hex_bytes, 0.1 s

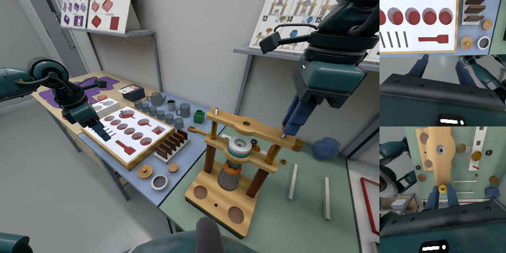R 199 173 220, -1 100 0, 41 0 91, 20. L -294 314 361, 16 98 13, 65 -1 -76, 68. Base. Head 6 39. Camera 1276, 0 63 78, 100 0 0

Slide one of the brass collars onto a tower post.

7FA7FE817800800800E54800800800800800800627800800800800800
